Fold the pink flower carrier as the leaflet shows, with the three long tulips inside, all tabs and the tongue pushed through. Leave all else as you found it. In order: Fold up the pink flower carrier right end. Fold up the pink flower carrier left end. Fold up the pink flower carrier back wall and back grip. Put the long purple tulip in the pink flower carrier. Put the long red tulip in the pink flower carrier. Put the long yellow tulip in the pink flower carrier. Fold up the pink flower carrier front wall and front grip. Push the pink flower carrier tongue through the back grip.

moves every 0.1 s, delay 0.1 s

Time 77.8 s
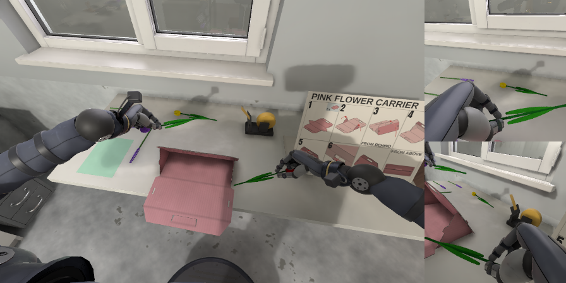C550 R556632326449586504470478593000t518537624i516553626m506545565r490542558l479541553e634578239 L452607353551582526538506408000t515460624i517446625m507455564r490457557l478459552e372580268 E508550

L478500468507508498500t502490497i502509497e486401476
L483501470504509498500t502488496i502510496e498417483
L485502470503510497500t502487495i502512495e503448479
Rt500506498 L492506472504511497500e501478480
L504513476505511498500e498504489
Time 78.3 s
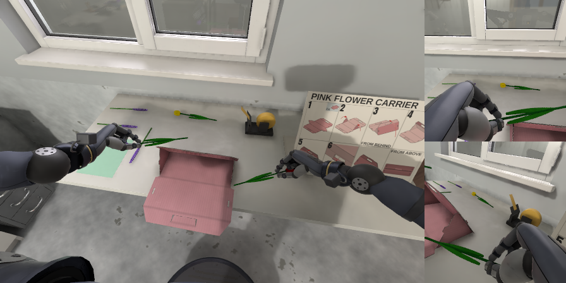C550 R556632326449586504470478593000t518537624i516553626m506545565r490542558l479541553e634578239 L440608334558576529523519405000t515460624i517446625m507455563r489457556l478458551e364538252 E508550

L518521481507511499500t502490496i502510496
L531527485511510501500t502494498i501506498
L537530487513510503500t501495499i500504499m500500501r500500501
L538532487514510503500l501501501
L536532488514509503500m500500502
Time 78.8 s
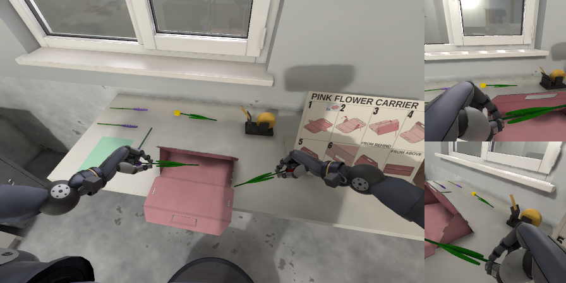C550 R556632326449586504470478593000t517537624i516553626m506545565r490542558l479541553e634578239 L452620324564572529503535406000t515460624i516445625m507455563r489457556l478458551e364552254 E508550

L535531490513508503500i501506498r500500501
L531530495511507503500
L525528502509506502500
L517525510506504501500
L510520517
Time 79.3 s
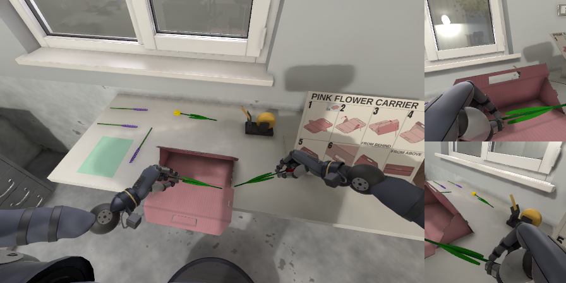C550 R556632326449586504470478593000t517537624i516553626m506545565r490542558l479541553e634578239 L470637321565567535488555418000t515460624i516445625m507455565r490457557l478459552e370580261 E508550

L506514522501501500500
L505510524t502493498i501507498
L504506523t502495498i501505498
L503504521
L503502520
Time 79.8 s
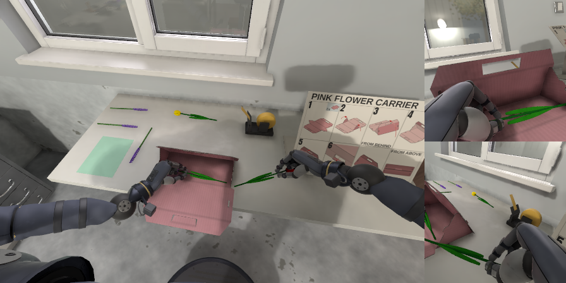C550 R556632326449586504470478593000t517537624i516553626m506545565r490542558l479541553e634578239 L474645332565567536486557419000t516460624i516445625m507455565r490457558l478459552e376590266 E508550

L503501518t501494498
L502501513
L501501506l500500501
L500501501t500497499i500503499
Lt501500500i500501500l500500499
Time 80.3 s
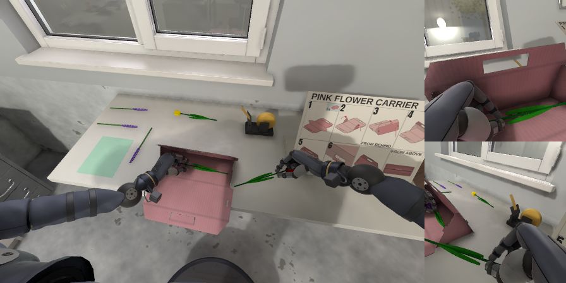C550 R556632326449586504470478593000t517537624i516553626m506545565r490542558l479541553e634578239 L476646340565567536486557419000t516461624i516445625m507455565r490457558l478459552e378593269 E508550

Lt500502500i500498500l500500499
Lt500503500i500497500
Lt500504500i500496500
Lt500508500i499492500m500500502r500500502l501500501
Lt500509500i499491500l501501504
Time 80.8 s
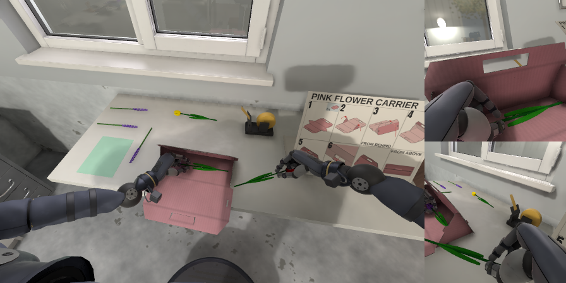C550 R556632326449586504470478593000t517537624i516553626m506545565r490542558l479541553e634578239 L476646340565567536486557419000t516464624i516442625m507455565r490457558l478459552e379593269 E508550

Lm500502505r501503504l501501503
Lt499504500m499502505r500502504l501502503
Lm499500503r500500503l501502503
R496496494499501496500 L499497498t499502500m500500502r500499503
R491491487497504491500 L498492496i500499500m500500502r500500502l500500502
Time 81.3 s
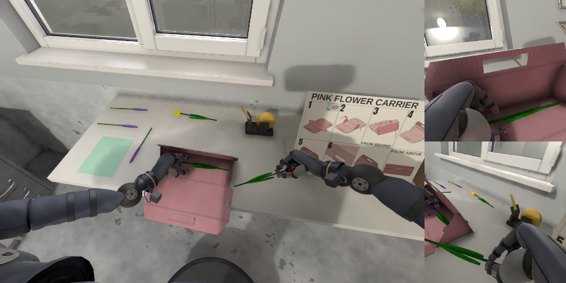C550 R556632326449586504470478593000t517537624i516553626m506545565r490542558l479541553e634578239 L476646340565567536486557419012t515472624i515433625m506457571r490460562l479461556e378593269 E508550

R487489484496506489500t499505499i501493498 L497489493m500500502r500500502
R481490485496509491500t499507498i501492497l500500499 L497487487m500500502l500500501
R475492487497511493500t500508497i502490496m500500499r500501499 L495486482m500500502r500500502l500500501
R469495490498513497500t501510497i502489496r500501498l500501499 L493486477500499501500m500500502r500501501
R464499493499513500500t501512496i502489496m500500498l500501499 L490485474499499502500t500502500i499499500l500499501
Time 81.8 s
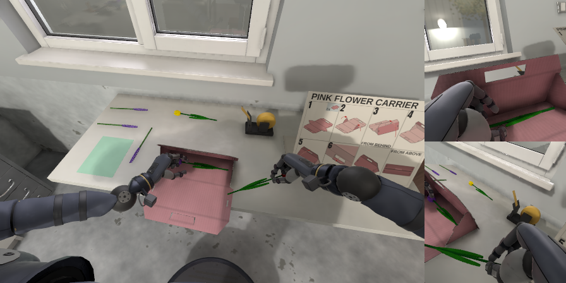C550 R548628318464593504480488597000t516537624i517552625m506545565r490542558l478541552e633583241 L474640335565567536486557419014t515474624i516432625m506457573r490459565l479462559e375588266 E508550

R459502495502512503500t502513495i502487495 L484484477498498504500
R456505496506511505500 L478482485498496506500
R456507497509509505500e461546506 L472480495498493508500
R455508497512506505500t501512496e460543500 L467479506497492509500
R455510497515504504500t501509497i502490496e459540492 L465481515496492510500
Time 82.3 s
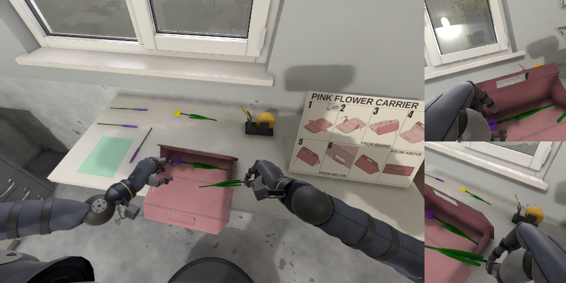C550 R525629316461590519503481598000t517538623i517552625m506545563r490543556l478542551e616607248 L463630325555574538487553416017t515475624i515431625m506457574r490460566l478461560e367572260 E508550

R455511498517503504500 L465484522496491511500
R455511498517502504500t501511497i502489496 L466488527495492511500
R458512499516502504500t502512496i502488495 L468492531495493511500
R465513503514501504500t502513496i502487495e467519487 L474496535495493510500
R473515507511501503500e475512494 L483500537495495507500
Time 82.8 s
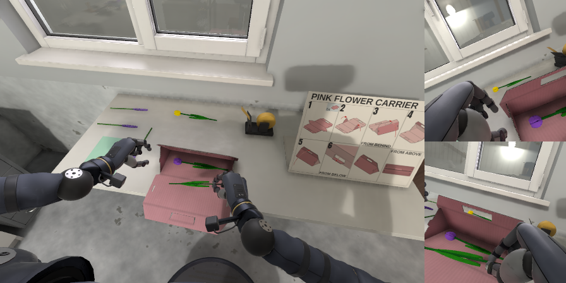C550 R500635316456577546511454588000t517538624i517551625m506545563r490543556l478542551e592626240 L443623338533586538490544411017t515476624i515431625m506457574r490460566l478461560e364557257 E508550

R482516512508501502500e482507499 L494503540496498505500
R491515516505500501500t501509497i501491497 L503505541496500504500
R499514520502500501500i501490497 L512507542496502502500
R505511523 L518509544497503500500e518525535
R506508522 L520509545498503500500
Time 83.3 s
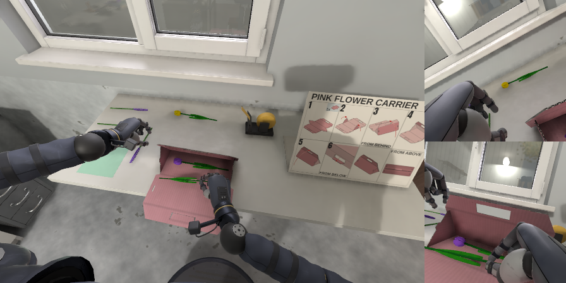C550 R492643323454569556514443581000t517538624i517552626m506545563r490543556l478542551e583630240 L440625360524592531489535407017t515476624i515431625m506457574r490460566l478461560e369569268 E508550

R505505520 L520509544497503500500
R504503519t502511496 L520510543497504500500
R503502515t502512496 L519509544498504500500
R502502508 L519509544497503500500
Rt501508497i501495498e501499503 L520510544497503500500e535499538
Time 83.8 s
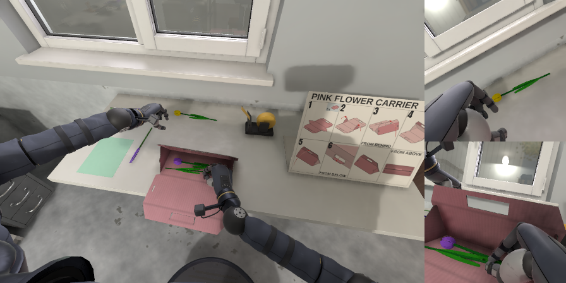C550 R494646334453569556514443581000t517537624i517550625m506545563r490543556l478542551e583629246 L451631384527593524482529406017t515476624i515431625m506457574r490460566l478461560e383578289 E508550

Rt500502500i500499500 L520510544497503500500
Rt500499500i500501500 L519510544497503500500
Rt500498500i499503501 L518510544498503500500
Rt500498499i499504501 L516508539498503500500
Rt500496499i499508501m500500501r500500501l500500501 L509505522
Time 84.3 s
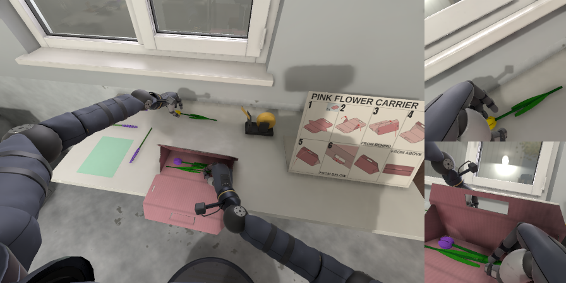C550 R494646335453569556514443581000t516534625i517550625m506545563r490543556l478542551e583629246 L462636409529594516476523406017t515476624i515431625m506457574r490460566l478461560e406577310 E508550

Rt500487500i498520501m500499505r500499502l501498503 L502503506
Rt499489500m500498507r500498506l501497504
Rt499494500i499512499m500498508r500499504l500499504
Ri500502498m500501504l500500503
Rt498499501m500501504r500500502l500500503
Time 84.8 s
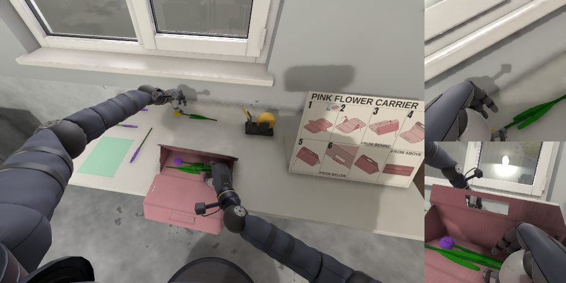C550 R494646335453569556514443581015t516526624i515569627m506543570r490541561l478539555e583629247 L465637415529594515475522406017t515476624i515431625m506457574r490460566l478461560e414579314 E508550

Rm500500502
Rm500500502r500500502
Rt497498500m500500501r500500502l501500502
Rr500500502 L500501501
Rt497497500m500500501
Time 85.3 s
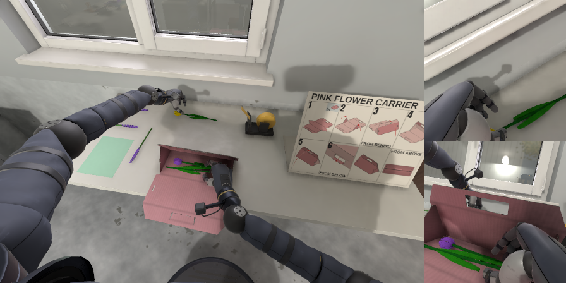C550 R494646334453569556514443581014t516526624i515568625m507543573r490541564l478539558e583629247 L465637415529594515475523406017t515476624i515431625m506457574r490460566l478461560e414579314 E508550

Rr500499501
R500497499r500499501 L503505501
R500492496 L506514502
R499487490 L507519502
R498484485t501502500 L505519501
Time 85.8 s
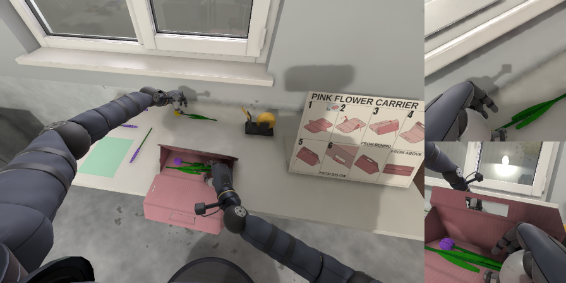C550 R494644334453569556514443581017t514524624i515568625m507543574r490540566l479539560e583629246 L466640415529594515475522406017t515476624i515431625m506457574r490460566l478461560e417581314 E508550

R496484477501500500500e503501492 L502515501
R496486470501500499500e503502487 L500513500
R500488466502501496500e504502482 L500509500
R505492465503501493500t501499500i500501500
R513495468505501490500t501494500i500506500 Lt500497500i500504500
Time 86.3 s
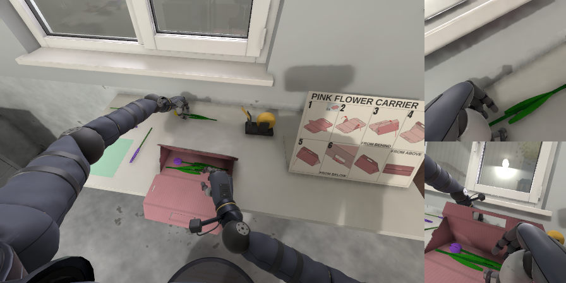C550 R493636320456569557513441580015t514526624i515568625m507543574r490540566l479539560e585629240 L467647416529594515475523406016t515475624i515431625m506457574r490460566l478461560e422585314 E508550

R520498471507502487500i500506500 L500505500
R522499472507503485500 Li500504500
R523499473507503485500t500498500e518492481 Lt500498501i501504500
R524499473507502485500e520490482 Lt500498501i501504500
R524500473508502484500e519490481 Li500504500
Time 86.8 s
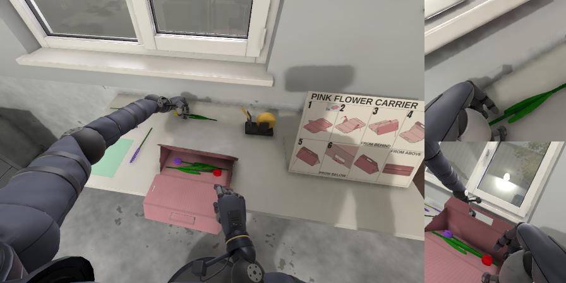C550 R504634303475570567500430572024t515520624i515574625m507543574r490540566l479539560e593627228 L467648416529594515475522406011t515472624i515435625m506457574r490460566l478461560e422585314 E508550

R517500481506502488500 Lt500496500i500504500
R507500493 Lt499496500i500504500
Lt499496500i500504500
Lt499496500i500505500
L500503500t499496500i500505500
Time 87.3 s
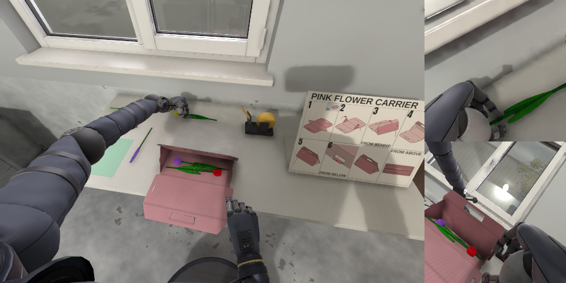C550 R512634295488567573489426566024t515520624i515574625m507543574r490540566l479539560e599624222 L467648416529594515475522406003t516467624i516441625m506457574r490460566l478461560e422585314 E508550

Lt499496500i500505500
L500498500t499496500
L500492500t500497499i501505498
L500484500t501492497i502510496m500500497r500500498l501500498
L500477500t502491497i502510496r500500497
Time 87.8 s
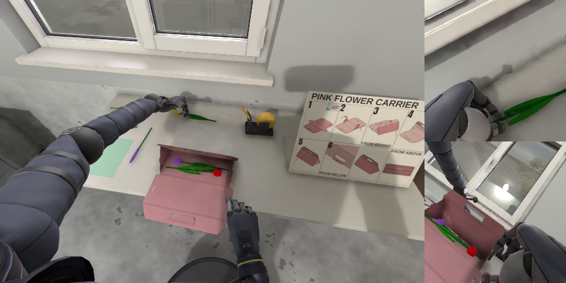C550 R512634295488567573490426566024t515520624i515574625m507543574r490540566l479539560e599624222 L467647416529595515475522406000t515464625i516445626m506457574r490460566l478461560e421584314 E508550

L500474499t501494498i501505498m500500497l501500497
L500473499m500500497r500500497e488482502
L499480500m500500497r500500497l500500498
L500491500m500500497l500500498
Lm500500497r500500497l500500498
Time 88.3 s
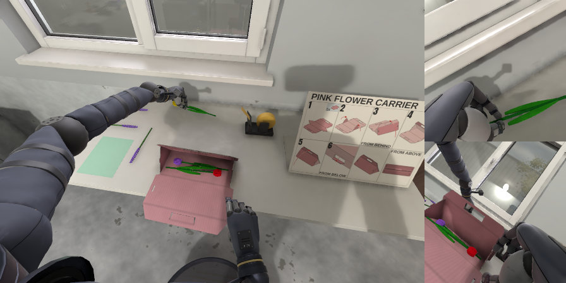C550 R512634295488567573490426566024t515520624i515574625m507543574r490540566l479539560e599624222 L467634416529594515475523406000t515463624i517446625m506457570r490460562l479461556e415577315 E508550

hold
Lm500499498r500499498l500499498
hold
hold
L500499500m500500499r500498499
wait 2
L499499497501499500500
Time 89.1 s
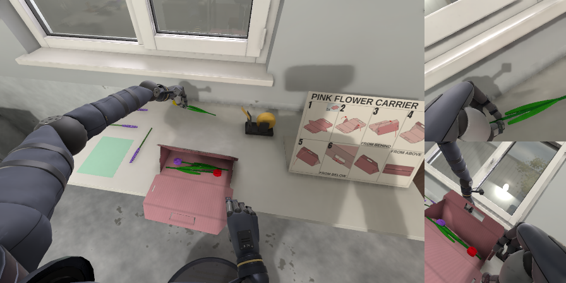C550 R512634295488567573490426566024t515520624i515574625m507543574r490540566l479539560e599624222 L467633416529594515475522406000t515463624i517446625m506456565r490458558l478460553e415577315 E508550

L494493482503498496500
L490486465505498492500
L487484454506499490500t502494498i501506498l500499500
L488483451506499488500t502492498i501507498m500499499r499500499l500499499
L488483451506498488500t502491497i501508497m500499498
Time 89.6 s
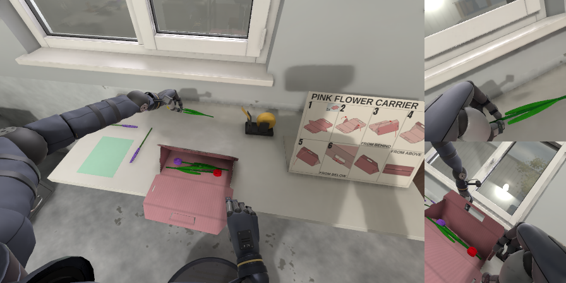C550 R512634295488567573490426566024t515520624i515574625m507543574r490540566l479539560e599624222 L463627400539589524481533407000t516463624i517446625m506456565r490458558l478459553e397576305 E508550

L488482452506498488500t502490496i501510496r499499498l500499499
L488482453506499489500t502489496i502511495
L488483454506499489500t502488496i502511496m500500499l500500499
L489484457506499490500i502511496
L491486461505499491500e483507458
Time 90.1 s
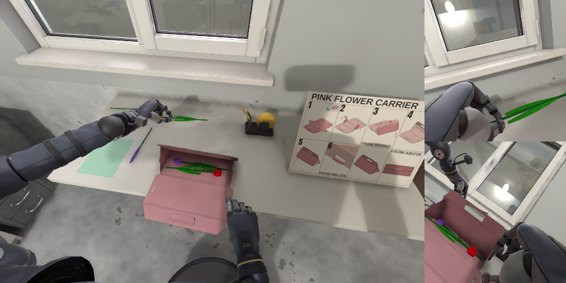C550 R512634295488567573490426566024t515520624i515574625m507543574r490540566l479539560e599624222 L457617375555575535493547412000t516462623i517447625m507455563r489457556l478458551e378583279 E508550

L492487464505499491500e487506460
L491488466505499491500e492510458
L491488466505499492500
L492489465504498492500
L493491461505498493500
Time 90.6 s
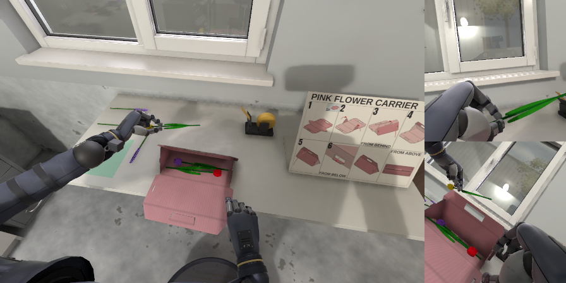C550 R512634295488567573490426566024t515520624i515574625m507543574r490540566l479539560e599624222 L453609355565562543503555417000t516462624i517447625m507455563r489457556l478458551e372588255 E508550

L494496458505498495500
L499505460503499499500
L505515463501499503500
L512524465499499507500
L518529467498500510500t501492497i501508497
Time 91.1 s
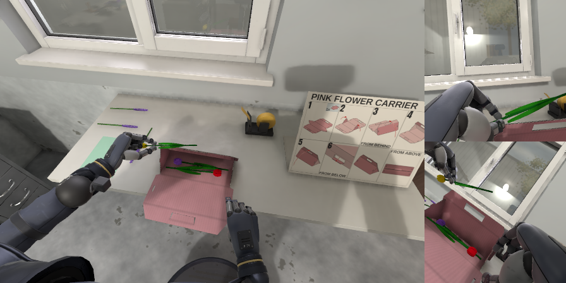C550 R512634295488567573490426566024t515520624i515574625m507543574r490540566l479539560e599624222 L453612334565559549506560420000t516461624i517447625m507455563r489457556l478458551e376596228 E508550

L522530470496500510500t501495498i500505498
L524530474496499510500t501494498i501507498e510511490
L525530481497499510500t501492497i501508497e514517496
L525530489498500509500t502490497i502510496
R500500500 L522530500500500508500t502488496i502511495
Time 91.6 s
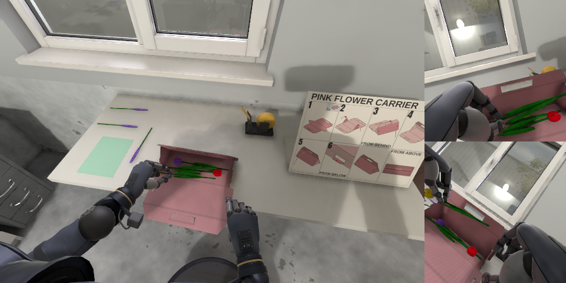C550 R512634295488567573490426566024t515520624i515574625m507543574r490540566l479539560e599624222 L466629320552572546496555417000t516462623i516447625m507455563r489457556l478458551e384603219 E508550

L517529509502500506500t502490496i502509496
L512525516502500504500t502488496i502510496
L508521520501500502500
L506515522501500501500i501511495
L505510521i501512495
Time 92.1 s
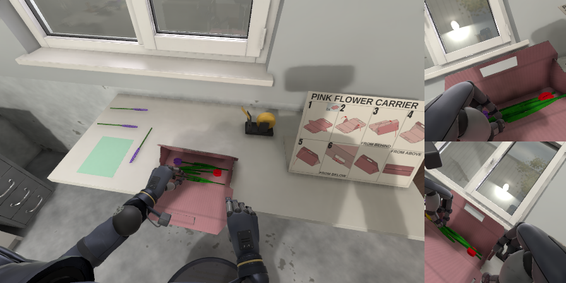C550 R512634295488567573490426566024t515520624i515574625m507543574r490540566l479539560e599624222 L473643328545575548492557418000t517461623i517447625m507455563r489457556l478458551e395616224 E508550

L503505520t501490497i501511496
L503503516t501494498i501506498
L501502508t501496499i501504499
L500501502t500498499i500502499
Lt500499500i500501500
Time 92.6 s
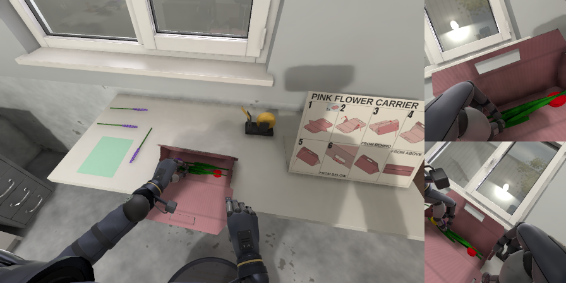C550 R512634295488567573490426566024t515520624i515574625m507543574r490540566l479539560e599624222 L475646335545575548492557418000t517462624i517447625m507455563r489457556l478458551e398620232 E508550

Lt500501500i500499500
Lt500502500i500498500
Lt500503500i499497500
Lt500505500i499493500m500500501r500501501l500500501
Lt500509500i499489500m500502504r500502503l501502503
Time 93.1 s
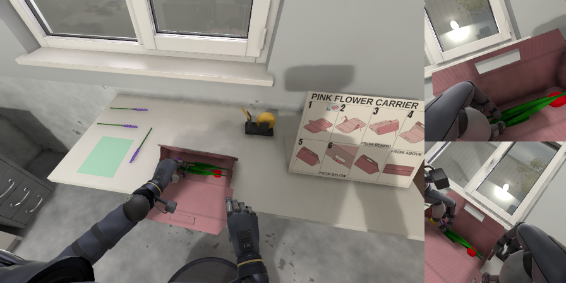C550 R512634295488567573490426566024t515520624i515574625m507543574r490540566l479539560e599624222 L474646336545575548492557418001t516465624i516444625m507455563r489457556l478458551e398620232 E508550

Lt499507500i499490500m500501504r501503505l501503504
Lm500501507r500501506l501501503
R493501498501499500500 L500498499t499502500m500500504r500501504l501502503
R476504492505497501500 L499493496l501500504
R461506487508496502500 L498488492m500500502r500500502
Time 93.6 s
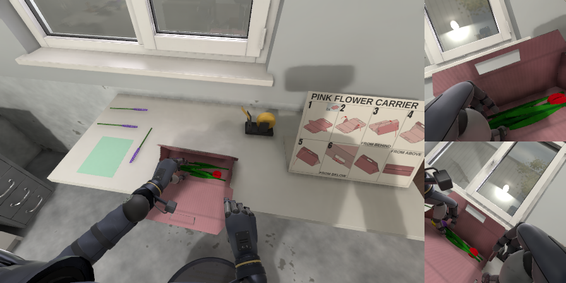C550 R509634294487566574489425565024t515520624i515574625m507543574r490540566l479539560e598624222 L474645335545575548492557418013t515473624i515433625m507456570r490460562l479461556e398620232 E508550

R456507485509495502500e469515503 L496485487r500500502l500499503
R456507485509495502500e470513506 L495483482m500500502r500500502
R457507486509495502500 L496483477500502501500m500500502r500500502e484484488
R463506488507495502500 L497484476500505502500m500500502e479479493
R480503494 L498485483501508504500m499500502e474476505
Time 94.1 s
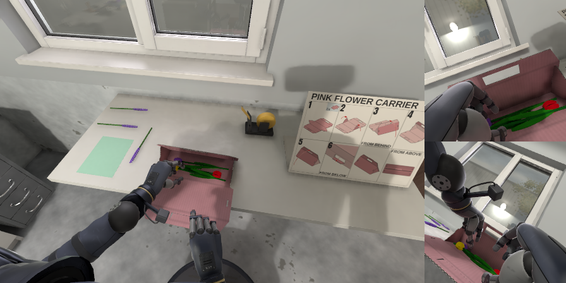C550 R485638286478551583487414550024t515520624i515574625m507543574r490540566l479539560e581632223 L472636326545576547489557419014t515473624i515433625m507457572r490460565l478461559e392614227 E508550

L501485491502512506500
R501500500500499500500 L503485498502515507500
L504485501502516507500t500508500i500493500
L504485502502516508500t500516500i500484500
R500500500 L504485502502517508500t500523500i500477500
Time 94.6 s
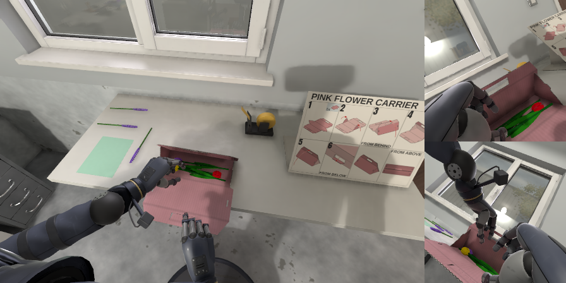C550 R482638285476550583486413548024t515520624i515574625m507543574r490540566l479539560e578633223 L474628322546580538462557427019t515477624i515430625m506457574r490460566l478461560e376598240 E508550

L504485503502517508500t500526500i500474500
L503485503502516508500t500523500i500479499
L503486502502515507500t500517499i500485498
L503487502502514506500e497473522
L503488503501513506500e499478519
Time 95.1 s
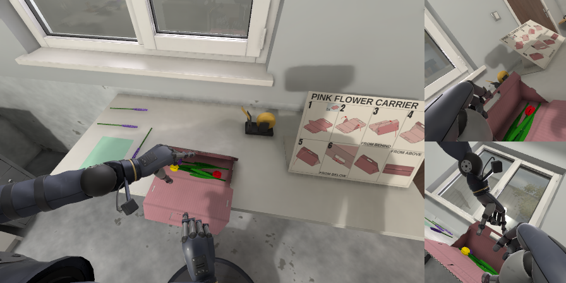C550 R483638285476550583486413548024t515520624i515574625m507543574r490540566l479539560e578633223 L475621323544586528434551445069t515511623i515396624m506457574r490460566l478461560e368576260 E508550

L503488504499511506500
L502488505499510505500
L503487507498510505500
L503485510496510506500
L504484511494511507500
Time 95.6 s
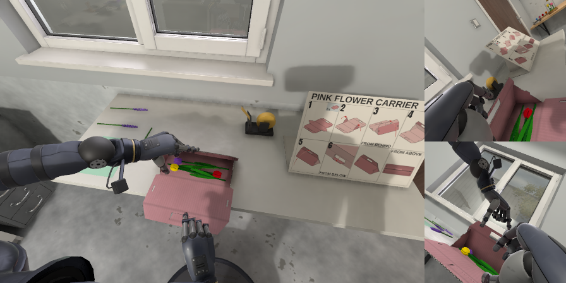C550 R483638285476550583486413548024t515520624i515574625m507543574r490540566l479539560e578633224 L476614326538591518419542459071t515512623i515396624m506457574r490460566l478461560e369566270 E508550

L505481513493512508500
L506479516492513509500
L507480518491513509500
L508483519491513509500
L509490521491514508500
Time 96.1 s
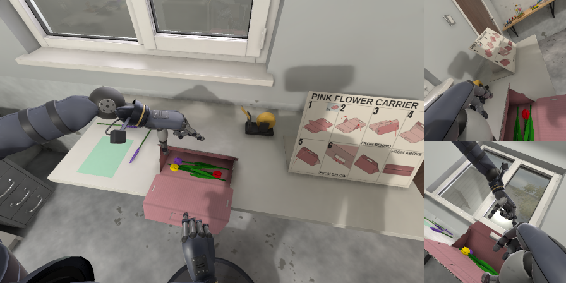C550 R483638285476550583486413548024t515520624i515574625m507543574r490540566l479539560e578633224 L479604333525597496406523475071t515512623i515396624m506457574r490460566l478461560e377565286 E508550

L511496523491514508500
L513502525491514508500
L514505526491514507500
L514508525492514507500
L512512521494512507500
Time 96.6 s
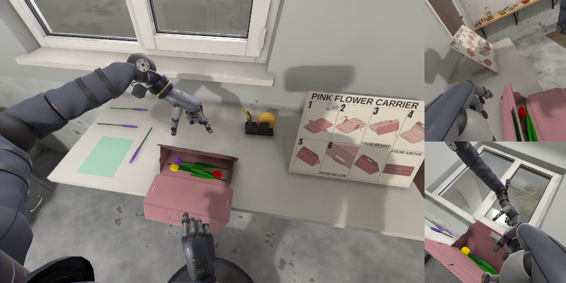C550 R483638285476550583486413548024t515520624i515574625m507543574r490540566l479539560e578633223 L485604346507596474400507500071t515512623i515396624m506457574r490460566l478461560e397567307 E508550

L509520514499510505500
L505529506504508503500e515506506
L501539498508505502500e500511497
L499538495510503500500e492513493
L499522496
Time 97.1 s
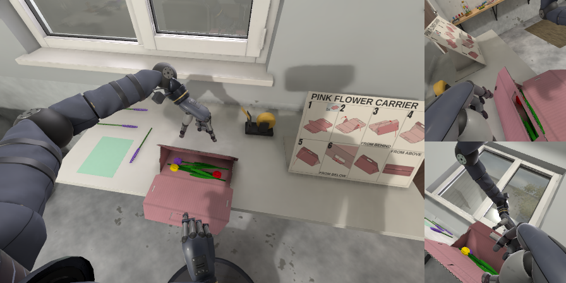C550 R482638285476550583486413548024t515520624i515574625m507543574r490540566l479539560e578633223 L487620350496597478401499515071t515512623i515396624m506457574r490460566l478461560e410571314 E508550

hold
L500500500
hold
hold
hold
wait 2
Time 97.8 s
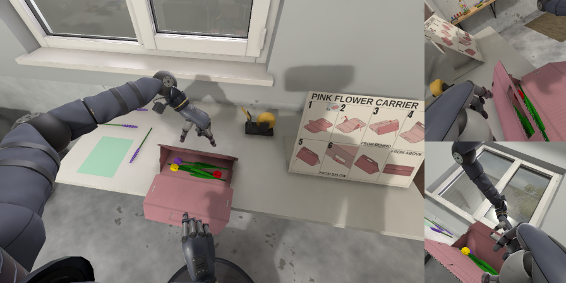C550 R483638285476550583486413548024t515520624i515574625m507543574r490540566l479539560e578633224 L487623350497598481401500516071t515512623i515396624m506457574r490460566l478461560e408573313 E508550

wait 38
Li501498500m500500503
Li503498500m500497518r500502510l500500502
Li504499500m499483538r499493535l502503519
Li505499500m498452546r497468553l498483543
Lm499441533r498440544l494448544
Lr499445522l490437524
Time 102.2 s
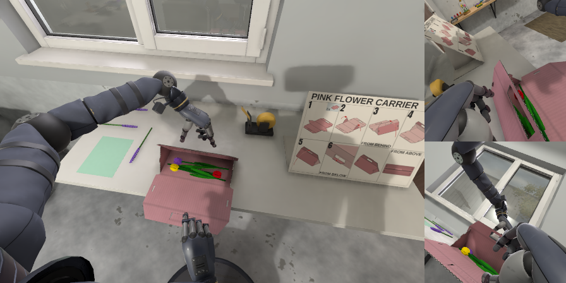C550 R483638285476550583486413548024t515520624i515574625m507543574r490540566l479539560e578633224 L487623350496598481401500516079t515512623i519396625m504441612r489455600l480463580e408573313 E508550

Lm500479500r500467503l495456503
Lm500493499r500485498l499478493
Lr500491499
hold
R500502498 L500500499l500498499
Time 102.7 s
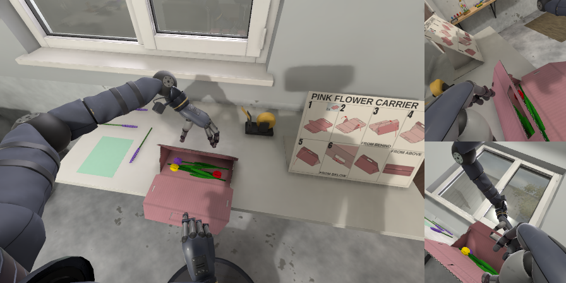C550 R483638285476550583486413548024t515520624i515574625m507543574r490540566l479539560e578633224 L487623350497598481401500516096t515512623i521396625m504394625r488396622l472398603e408573313 E508550

R500512491502500500500 L499503496
R499524482504500501500 L498506493
R499528480504500501500 L498506492
R499528483503500501500 L499504493
R500529490
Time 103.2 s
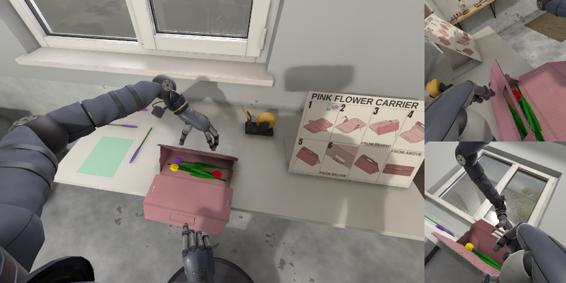C550 R482646279476546585487411544024t515520624i515574625m507543574r490540566l479539560e577633222 L487625348497598481401500516096t515512623i521396625m504394625r488393622l472396602e407574312 E508550

R500530496501500500500 L500501499
R501526503
R502519509
R503509514
R503498517500500500500
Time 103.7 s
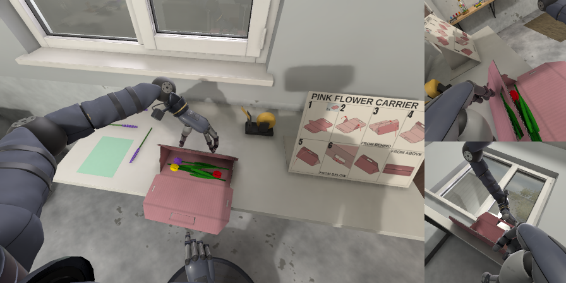C550 R483661278475544587488410542024t515520624i515574625m507543574r490540566l479539560e573634223 L487625347496598481401500516096t515512623i521396625m504394625r488393622l472396602e406574311 E508550

R502486515
R502477511501500500500
R501470509502500501500
R500467509503501501500
R500466512503501501500i499502500 Lt501500500
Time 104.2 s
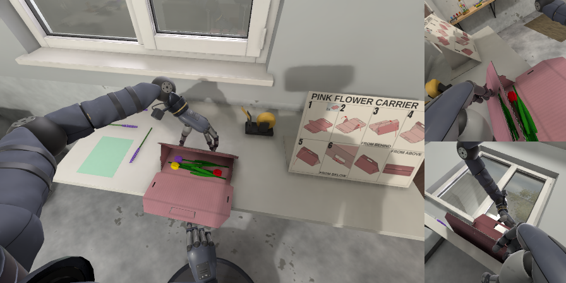C550 R483652285475542587488409541023t515520624i516572625m507543574r490540566l479539560e577633226 L487625347497598481401500516096t514512623i520395625m504394625r488393622l472396602e406574311 E508550

R501466516503501501500i499503500
R501467519502502500500 Lt502500500i502497499
R500469522501502500500
R500471526501502501500i500502501e496500515
R500474529501503501500 Lt503500500
